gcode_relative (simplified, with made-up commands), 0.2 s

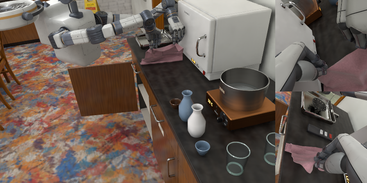R 458 129 943, 1 1 -100, -30 95 1, 0, tips 15 41 126, 24 51 126, 4 50 126, -13 47 122, -27 49 109. L 551 236 942, 0 -4 -100, -81 58 -2, 0, tips 14 -44 125, 22 -53 126, 4 -46 125, -13 -47 121, -27 -49 109. Camera 1138 -977 1494, -50 67 -55, 84 54 -10

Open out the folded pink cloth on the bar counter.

T1 G91 G1 X25.0 Y-25.2 Z-27.5 A0.4 B-1.3 C0.0 S0.0
T2 G91 G1 X25.0 Y-24.3 Z-28.5
